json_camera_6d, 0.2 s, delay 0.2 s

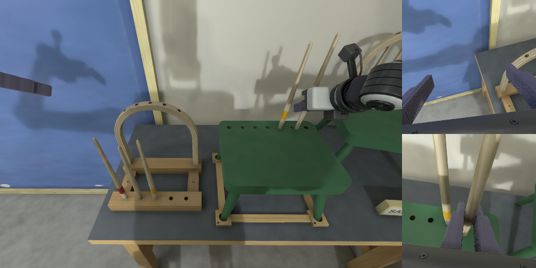R 302 -78 555, 1 -1 100, 100 0 -1, 15. L -413 -103 416, 10 -2 99, 99 9 -10, 128. Base. Head 0 42. Camera 603, 0 -74 -67
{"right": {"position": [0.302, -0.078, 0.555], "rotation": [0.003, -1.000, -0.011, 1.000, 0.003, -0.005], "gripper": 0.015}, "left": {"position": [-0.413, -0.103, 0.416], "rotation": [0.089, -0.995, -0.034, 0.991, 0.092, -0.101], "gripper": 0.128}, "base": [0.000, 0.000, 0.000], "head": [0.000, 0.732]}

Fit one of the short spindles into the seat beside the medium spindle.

{"right": {"position": [0.303, -0.091, 0.578], "rotation": [0.003, -1.000, -0.016, 1.000, 0.003, -0.006], "gripper": 0.000}, "left": {"position": [-0.413, -0.103, 0.416], "rotation": [0.089, -0.995, -0.034, 0.991, 0.092, -0.101], "gripper": 0.128}, "base": [0.000, 0.000, 0.000], "head": [-0.002, 0.731]}
